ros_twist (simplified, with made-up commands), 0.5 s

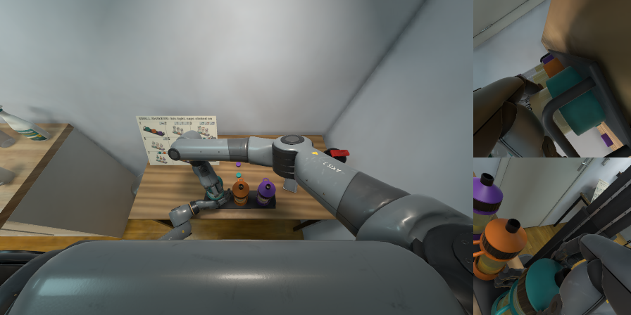R 383 101 1006, 0 1 -100, -87 -50 0, 69, tips 17 2 124, 27 89 125, 6 87 124, -14 43 57. L 407 89 873, 92 -38 -13, 38 92 0, 86, tips 17 5 124, 28 -98 125, 6 -98 125, -17 -99 121. Base. Head 0 58. Camera 120 0 1650, 53 0 -85, 0 -100 0

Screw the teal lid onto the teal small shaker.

right_twist: {linear: {x: 0.000, y: 0.000, z: 0.000}, angular: {x: 0.00, y: 0.00, z: 0.00}}
right_gripper: {position: 0.055}
right_thumb: {thumb_x: 0.000, thumb_y: 0.000, thumb_z: 0.000}
right_index: {index_x: 0.000, index_y: 0.000, index_z: 0.000}
right_middle: {middle_x: 0.000, middle_y: 0.000, middle_z: 0.000}
right_ring: {ring_x: 0.000, ring_y: 0.000, ring_z: 0.000}
left_twist: {linear: {x: 0.002, y: 0.000, z: 0.000}, angular: {x: 0.00, y: 0.00, z: 0.00}}
left_gripper: {position: 0.068}
left_thumb: {thumb_x: 0.000, thumb_y: -0.022, thumb_z: 0.000}
left_index: {index_x: -0.002, index_y: 0.022, index_z: -0.001}
left_middle: {middle_x: 0.000, middle_y: 0.019, middle_z: 0.000}
left_ring: {ring_x: 0.003, ring_y: 0.019, ring_z: 0.000}
cmd_vel: {linear: {x: 0.000, y: 0.000}, angular: {z: 0.000}}
head: {pan: 0.00, tilt: 0.00}
